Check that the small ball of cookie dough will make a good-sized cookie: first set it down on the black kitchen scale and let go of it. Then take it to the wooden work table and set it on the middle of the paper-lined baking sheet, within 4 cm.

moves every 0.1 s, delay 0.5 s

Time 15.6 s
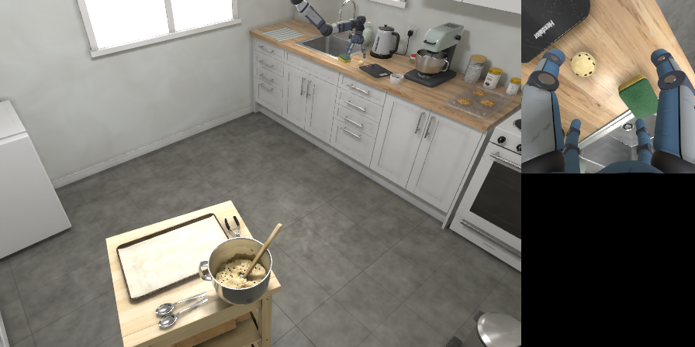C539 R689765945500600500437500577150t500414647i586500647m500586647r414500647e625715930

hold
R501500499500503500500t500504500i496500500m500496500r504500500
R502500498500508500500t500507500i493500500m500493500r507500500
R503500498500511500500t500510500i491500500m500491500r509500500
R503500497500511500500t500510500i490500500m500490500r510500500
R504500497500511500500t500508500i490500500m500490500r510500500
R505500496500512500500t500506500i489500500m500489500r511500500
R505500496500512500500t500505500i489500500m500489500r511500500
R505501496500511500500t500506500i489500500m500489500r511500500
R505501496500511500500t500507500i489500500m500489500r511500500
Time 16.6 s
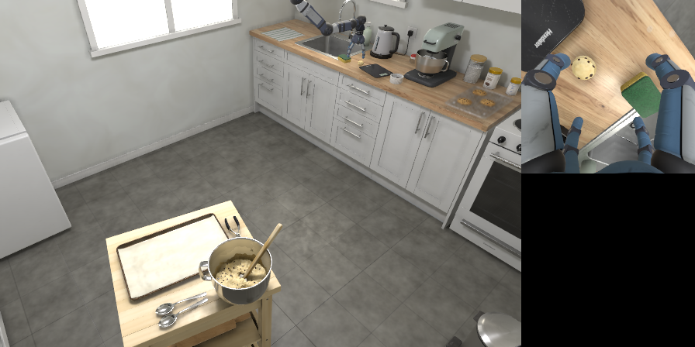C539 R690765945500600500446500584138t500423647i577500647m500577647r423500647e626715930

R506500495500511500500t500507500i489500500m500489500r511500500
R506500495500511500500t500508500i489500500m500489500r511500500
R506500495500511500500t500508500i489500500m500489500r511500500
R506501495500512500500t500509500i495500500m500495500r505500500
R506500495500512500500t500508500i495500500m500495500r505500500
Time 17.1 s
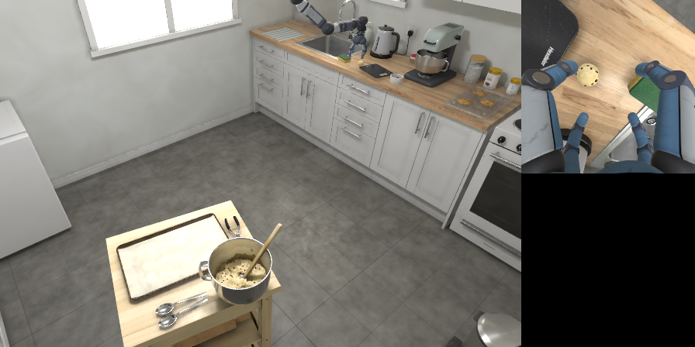C539 R693765943500600500466500594110t500434647i560500647m500560647r440500647e628713929

R505500496500511500500t500509500i496500500m500496500r504500500
R504500496500511500500t500505500
R504500497500511500500t500505500
R505500497500511499500t500503499i495500499m500495499r505500499
R504500497500511499500t500507498i490500497m500490497r510500497
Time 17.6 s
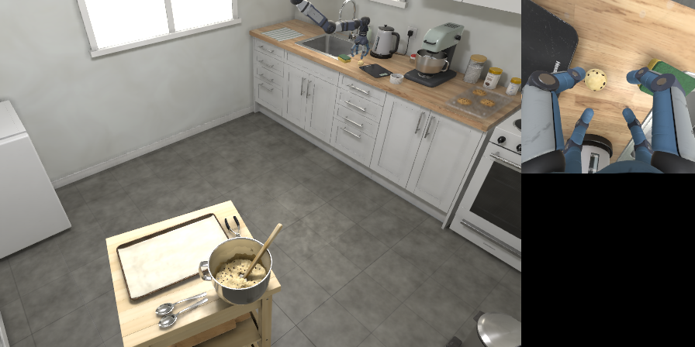C539 R696766940500600500487500599084t500447647i547500647m500547647r453500647e630710928

R503500497500511500500t500502500i501500500m500501500r499500500
R503500497500512500500
R503501497500512500500
R503501498500511500500i502500500m500502500r498500500
R503500499500511500500
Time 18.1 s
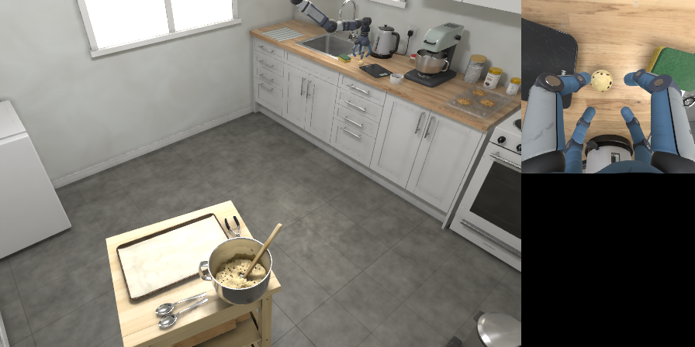C539 R698766938500600500508500600069t500456647i541500647m500541647r459500647e632708927

R501500499500508500500
hold
hold
R500501500t500501500
R501510498t500504500i496500500m500496500r504500500
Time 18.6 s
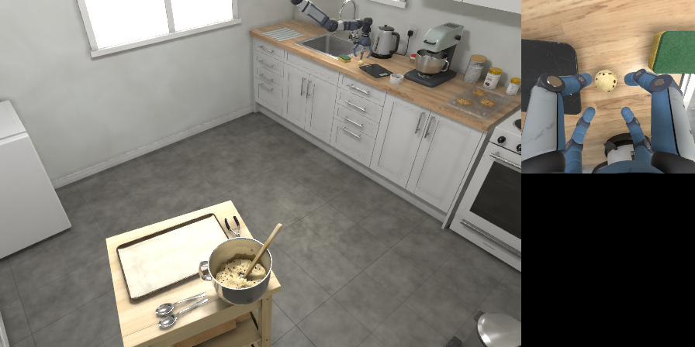C539 R700766937500600500532500595070t500457647i543500647m500543647r457500647e634706927

R501519496499500501500t500502500i497500500m500497500r503500500
R500523497t500502500i497500500m500497500r503500500
R500523499t500502500
R500520500i498500500m500498500r502500500
R501514499t500502500i497500500m500497500r503500500
R500507500i499500500m500499500r501500500
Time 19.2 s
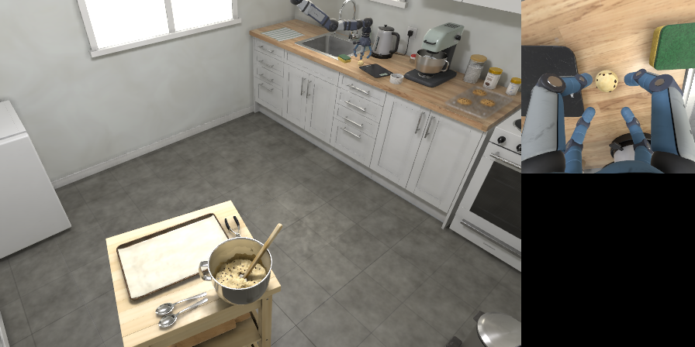C539 R700768936500600500534500594068t500459647i542500647m500542647r458500647e634706927

hold
hold
Rt500502500i499500500m500499500r501500500
Rt500505500i495500500m500495500r505500500
Rt500509500i491500500m500491500r509500500
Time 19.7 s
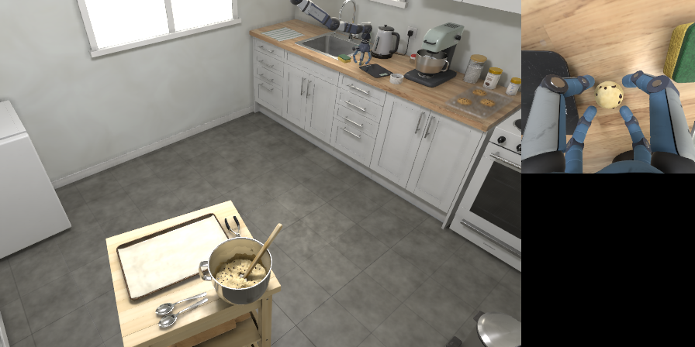C539 R700778935499600500535500594061t500462647i538500646m500538646r462500646e636704926

Rt500505500i489500500m500489500r511500500
Rt500505500i495500500m500495500r505500500
Rt500505500i495500500m500495500r505500500
Rt500503499i497500499m500497499r503500499
Rt500503499i496500499m500496499
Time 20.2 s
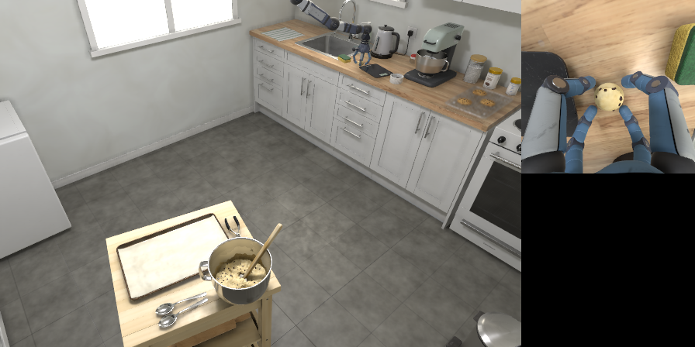C539 R700779935499600500534501594053t500466647i535500646m500535646r465500646e635704927

R500499500t500503499i495500499r504500499
R501492500m500496499
R501484499e498504495
R502478494e497504492
R502477488
R503483486
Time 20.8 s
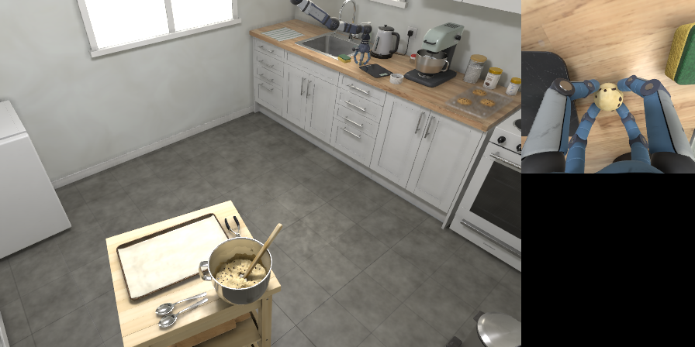C539 R700779935499600500534501594042t500471647i529500647m500529647r472500647e635704927

R503490485
R501495490
R501498497
hold
hold
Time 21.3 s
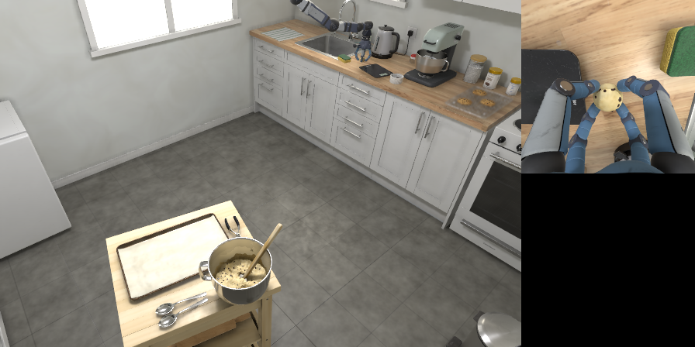C539 R701770933500600499534501594041t500472647i529501647m500528647r472500647e635705924

B500499500
B499491500
Rt500503499 B499476500
B498461500
B497451500
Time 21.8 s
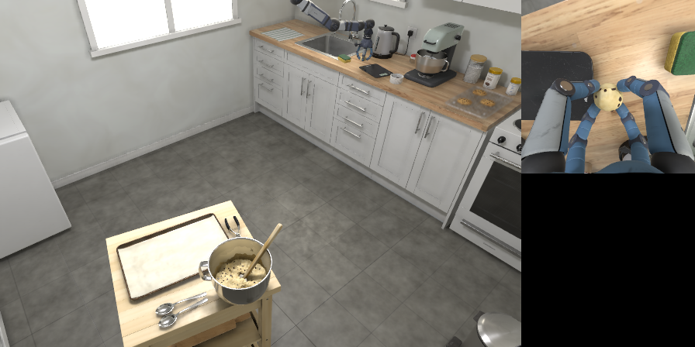C539 R702768929499600499534501594040t500472647i529501647m500528647r472500647e636704923

B497448500
B498452500
B498462500
B499478500
hold
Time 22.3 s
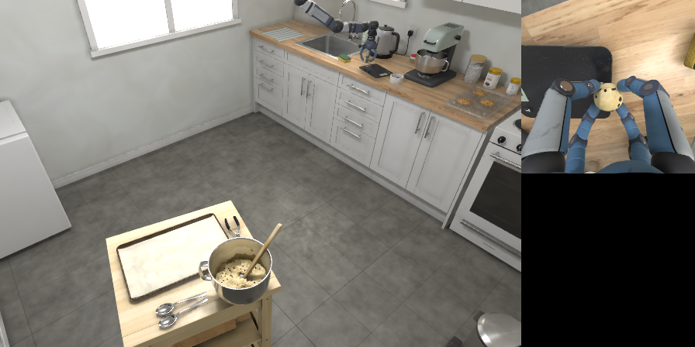C539 R709768919500600499534501594040t500472647i528501647m500528647r472500647e641705915

hold
hold
hold
hold
hold
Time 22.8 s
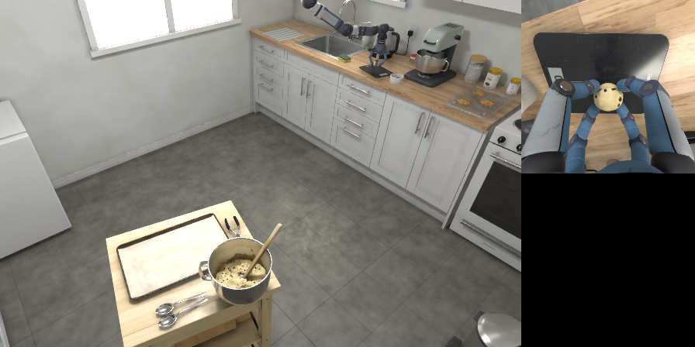C539 R721767903499600499534501594040t500472647i528501647m500528647r472500647e654704897

R500509500
R500517500
R500517500
R500512500501500499500
R500506500t500501499i498499499m500499499r501500499
Rt500498499i502499499m500502499r497500499
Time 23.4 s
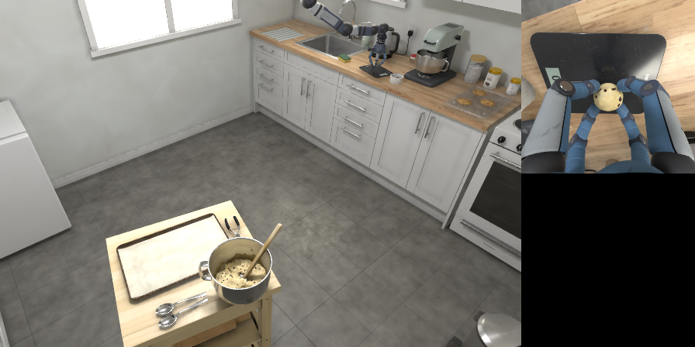C539 R720768904499600499534501594040t500472647i528501647m500528647r472500647e654704897

Rt500495500i504500500m500505500r495500500
Ri504500500r495500500
hold
R500498500
R500488500t500496500i504500500m500504500r496500500
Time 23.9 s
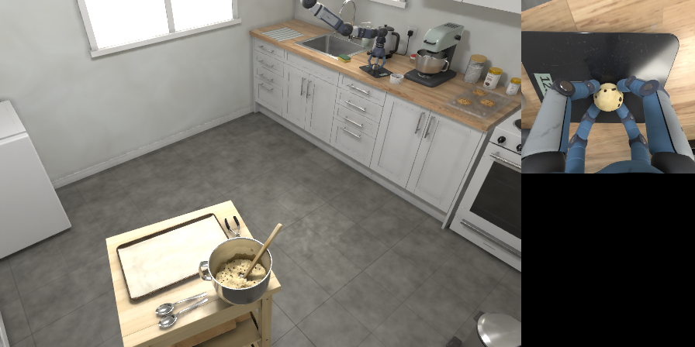C539 R720774904500600500534500594040t500472647i528500647m500528647r472500647e654704897

R500477500t500493500i507500500m500507500r493500500
R500474500
R500478499
R500488500
R500496500
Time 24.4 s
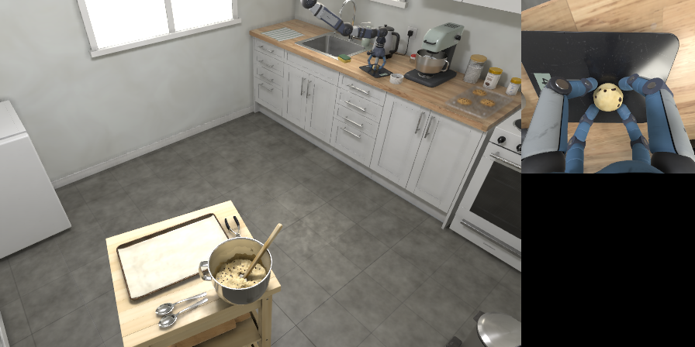C539 R720774904500600500535500594049t500467647i533500647m500533647r467500646e654705897

hold
hold
R501509500t500502500i499500500m500499500r502500500
R501518500i496500499m500497499
R500521500
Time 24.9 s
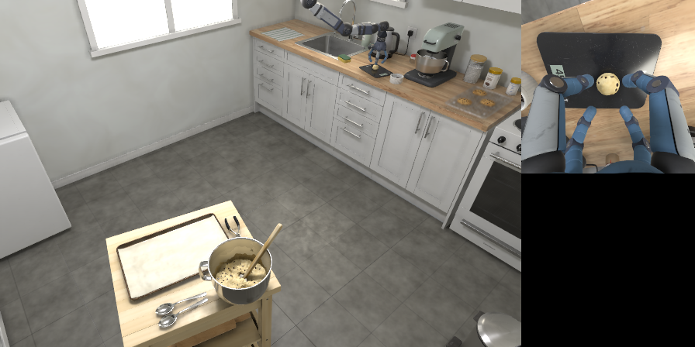C539 R720763904500600500534500594063t500460647i539500647m500539647r460500646e654705898

R501519500i499500500m500499500
R501515500i501500500
R501511500e504497496
R501506500e503497495
R501502499500500500500
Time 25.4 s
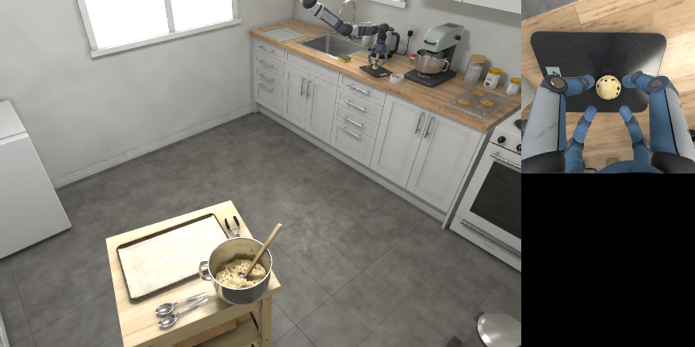C539 R720768904500600500534500594060t500462647i538500647m500538646r461500646e654705898

hold
Rt500502500i499500500m500499500r501500500
Rt500505500i495500500m500495500r505500500
Rt500509500i492500500m500492500r508500500
Rt500505500i489500500m500489500r511500500
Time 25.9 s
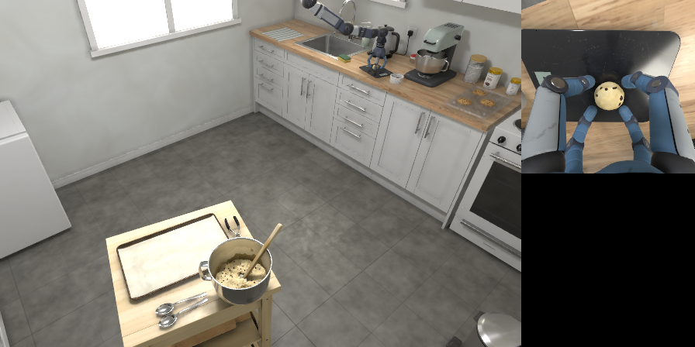C539 R721774903500600500534500594059t500462647i538500646m500538646r462500646e655703897

Rt500505500i495500500m500495500r505500500
Rt500505500i495500500m500495500r505500500
Rt500503499i497499499m500498499r502500499
Rt500503499i496499499m500497499r503500499
R500498500500501500500t500503499i496499499m500497499r503500499
R498488497500504500500
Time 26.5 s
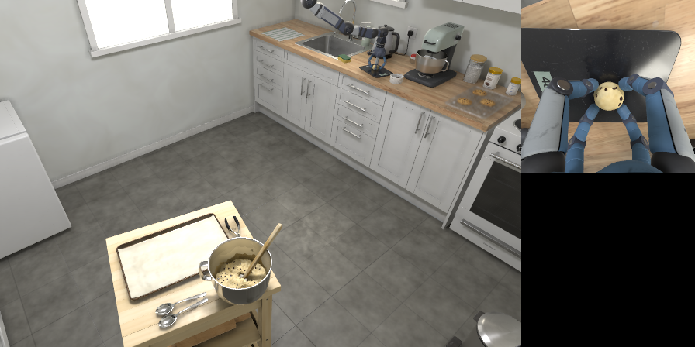C539 R721775904500600500534500594044t500470647i530501647m500529647r471500647e655703897

R496476493500507500500
R489471482500508498500
R481471469500509496500
R473479460500509495500
R473486457500509493500
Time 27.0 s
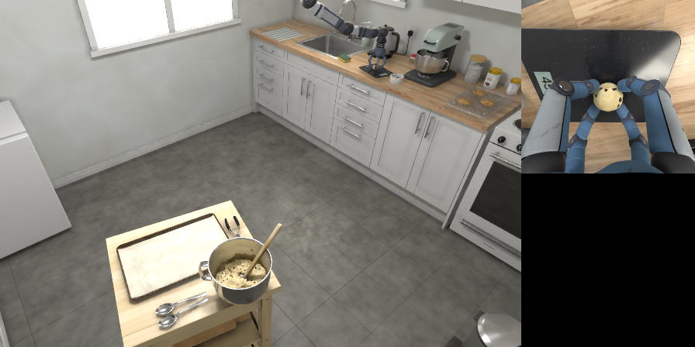C539 R721774903500600500535500594040t500471647i529501647m500528646r472500646e655703897

R472492455499509493500
R471495454498509493500
R471498454498508493500
R471500455498508493500
R473500456498509495500
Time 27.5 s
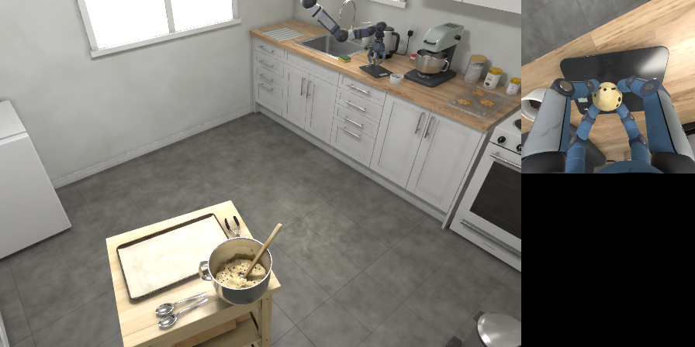C539 R714761891506600500548497587040t500471647i529501647m500527646r472500646e645715891

R475501459498509497500
R480500466498509498500
R484500474499508498500
R492500485499505499500
hold
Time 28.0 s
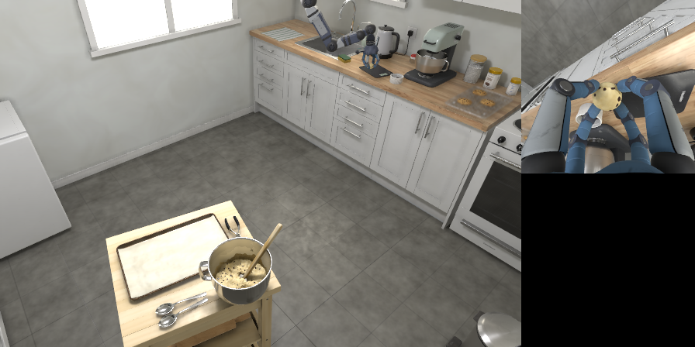C539 R699758867520598496561491579040t500471647i529501647m500527646r472500646e628728882

hold
hold
hold
B499499500
B496498499
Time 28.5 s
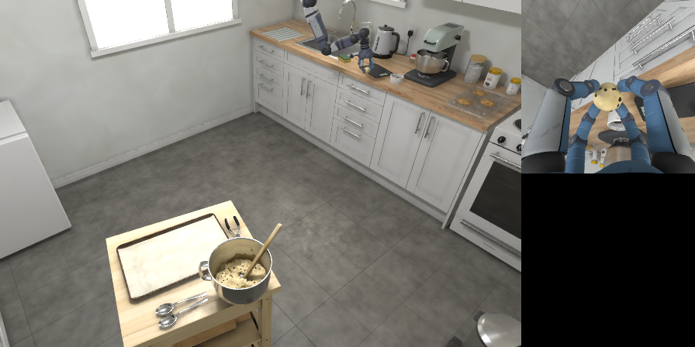C539 R689758850523597491571489569040t500471647i529501647m500527646r472500646e621731877

B493496498
B490494497
B487492497
B484490496
B481488496
B479487495
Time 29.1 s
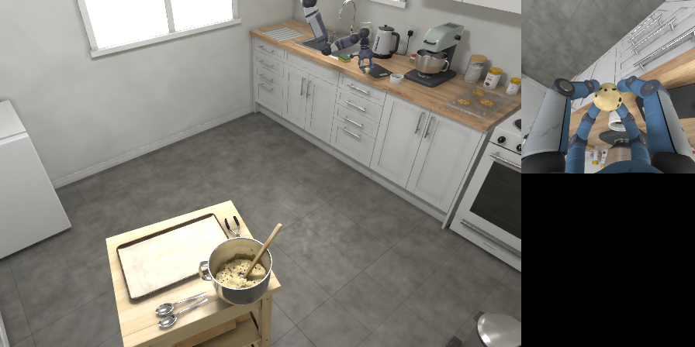C539 R689758849523597490571490569040t500471647i529501647m500527646r472500646e620731876

B476485494
B473484493
B471482493
B469480493
B466478492
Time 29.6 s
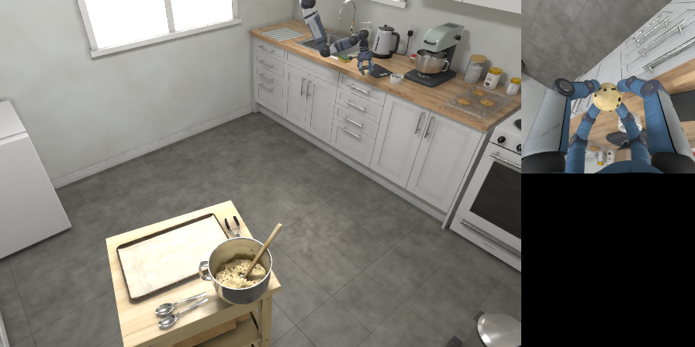C539 R685758840523597490572490568040t500471647i529501647m500527646r472500646e617731867

B463477491
B460476490
B458475490
B456473489
B454472489
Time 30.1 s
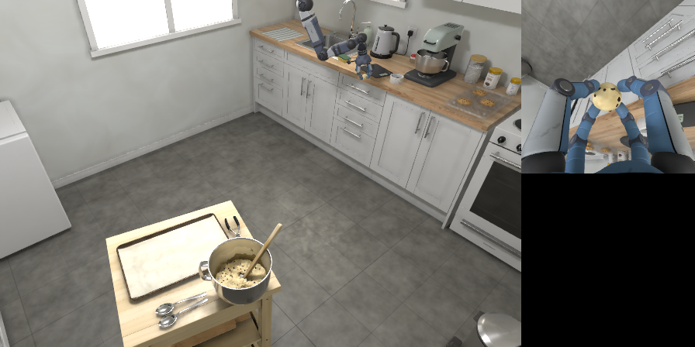C539 R678758821523597490574490566040t500472647i529501647m500527646r472500646e611731850

B452471488
B451469488
B449468488
B446467487
R499500500 B444467486
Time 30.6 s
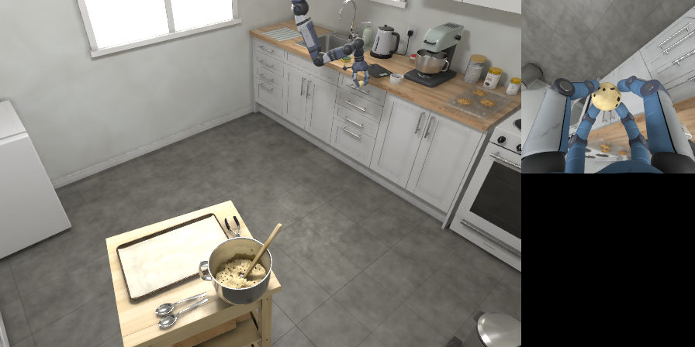C539 R667758793522597489576490564040t500472647i529501647m500527646r472500646e601731825

B443466486
B442464486
B441463486
B440463485
B439463485
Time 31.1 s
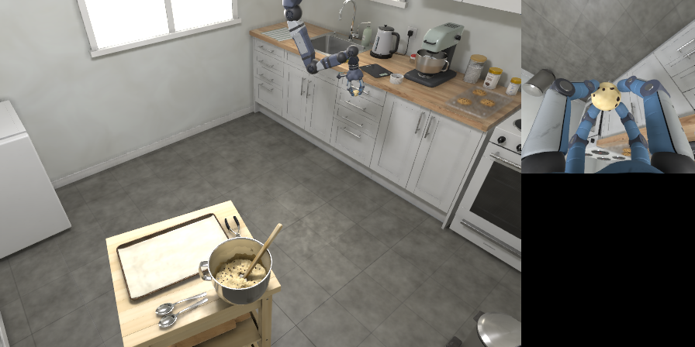C539 R651758759522597488579490560040t500472647i529501647m500527646r472500646e587731794

B437462485
B436461485
B436461484
B436461484
B435461484
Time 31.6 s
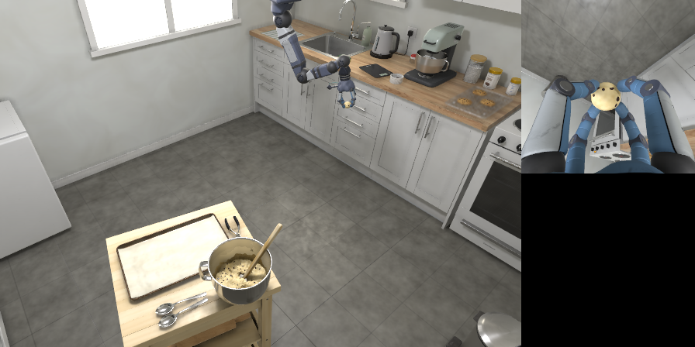C539 R631758720521597487583490556040t500472647i529501647m500527646r472500646e568731759

B435460485
B435460485
B435460484
B434460484
B434460484
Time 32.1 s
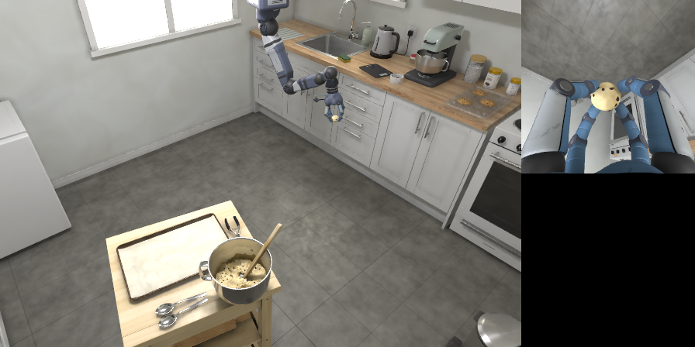C539 R606758680520597485586490551040t500472647i529501647m500527646r472500646e546731722

B435461484
B436461484
B437461485
B437462485
B438462485
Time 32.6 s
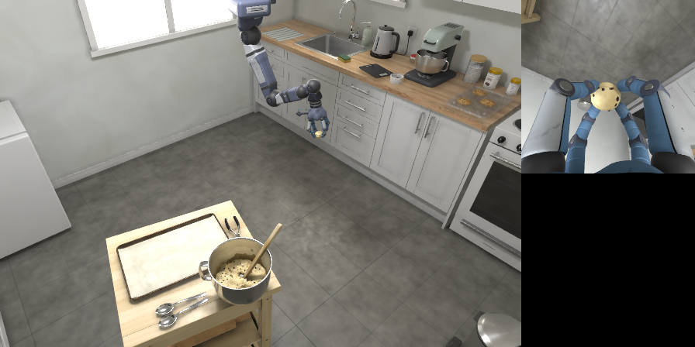C539 R579758640519597484589490545040t500472647i529501647m500527646r472500646e522731685

B439463485
B440464485
B441464486
B443465486
B445466487
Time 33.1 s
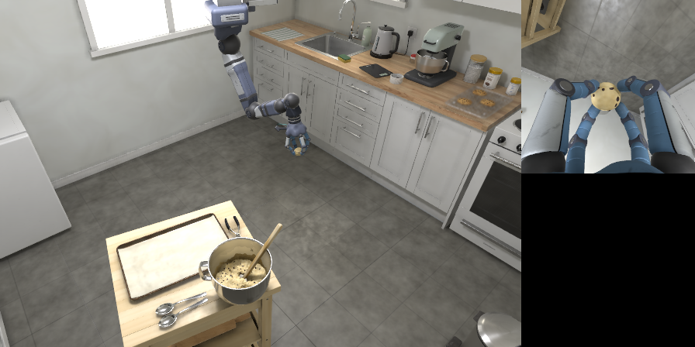C539 R550758602518597483591490540040t500472647i529501647m500527646r472500646e495731651

B446467487
B447468487
B449469487
B452470488
B454471489
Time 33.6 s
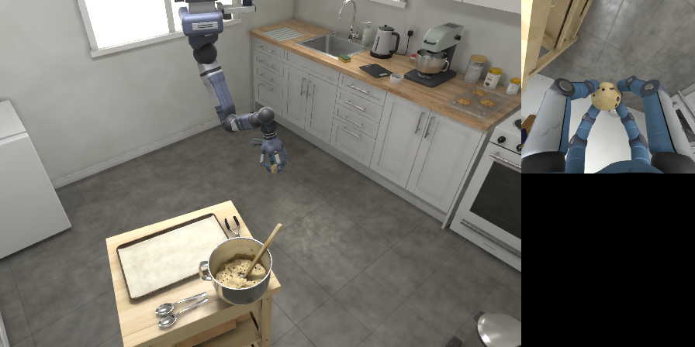C539 R521758569517597482593490535040t500472647i529501647m500527646r472500646e469731621

B455472490
B457474490
B460476490
B463477490
B465478491
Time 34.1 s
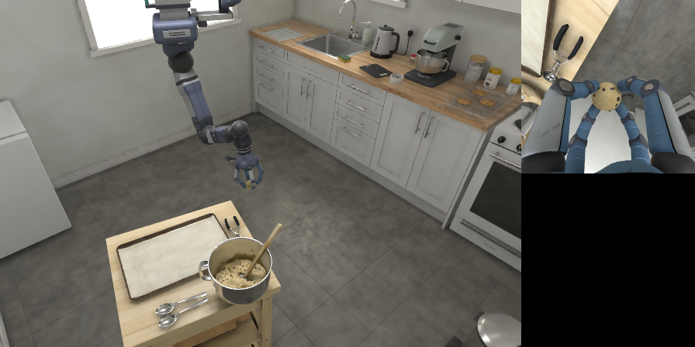C539 R494758541516597481595490530040t500472647i529501647m500527646r472500646e445731595

B467479492
B469481493
B472483494
B475485494
B478486494
